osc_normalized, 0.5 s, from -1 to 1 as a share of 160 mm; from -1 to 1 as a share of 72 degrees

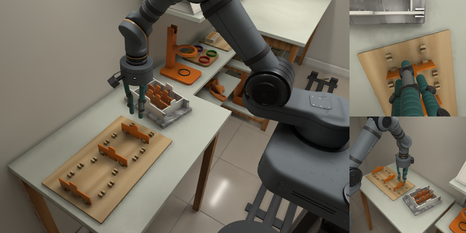R 591 75 916, 0 0 -100, -87 -49 0, 28. Camera 139 644 1535, 36 -66 -66, -85 -53 7

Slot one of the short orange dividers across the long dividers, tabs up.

[-0.024, 0.167, -0.106, 0.003, -0.003, 0.018, 0.56]
